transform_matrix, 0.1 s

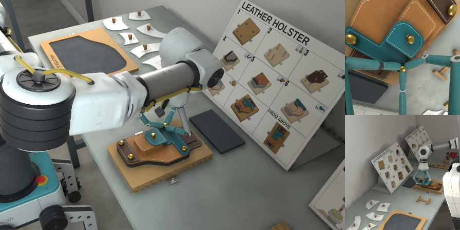R 426 -378 17, -4 23 -97, -17 96 23, 9, tips 0 -10 164, 10 6 167, -10 6 167. Base. Camera 91 -1044 704, 36 67 -64, 88 -47 0
matrix: -0.985 -0.168 -0.041 0.426 -0.173 0.958 0.228 -0.378 0.001 0.232 -0.973 0.017; gripper: 0.009; thumb: 0.000 -0.010 0.164; index: 0.010 0.006 0.167; middle: -0.010 0.006 0.167
base: 0.000 0.000 0.000

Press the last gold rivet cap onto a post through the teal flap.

matrix: -0.985 -0.167 -0.045 0.425 -0.173 0.955 0.241 -0.378 0.003 0.245 -0.970 0.017; gripper: 0.000; thumb: 0.000 -0.003 0.162; index: -0.002 -0.001 0.159; middle: 0.002 -0.001 0.159
